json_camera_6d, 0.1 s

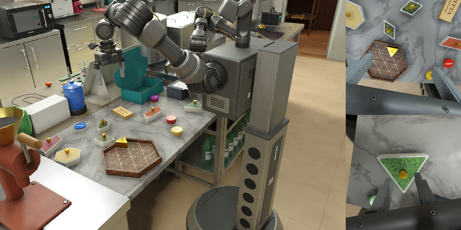R 122 -109 1648, 2 88 48, -100 2 0, 40. L -264 -159 1289, 2 88 48, 66 -37 65, 110. Base. Camera 789, -2 -88 -48
{"right": {"position": [0.122, -0.109, 1.648], "rotation": [0.011, 0.483, -0.876, -1.000, 0.024, 0.000], "gripper": 0.040}, "left": {"position": [-0.264, -0.159, 1.289], "rotation": [-0.749, -0.304, 0.588, 0.662, -0.373, 0.650], "gripper": 0.110}, "base": [0.000, 0.000, 0.000]}

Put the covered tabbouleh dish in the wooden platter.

{"right": {"position": [0.123, -0.095, 1.656], "rotation": [0.012, 0.483, -0.876, -1.000, 0.024, -0.001], "gripper": 0.040}, "left": {"position": [-0.264, -0.159, 1.289], "rotation": [-0.749, -0.305, 0.588, 0.662, -0.373, 0.650], "gripper": 0.110}, "base": [0.000, 0.000, 0.000]}
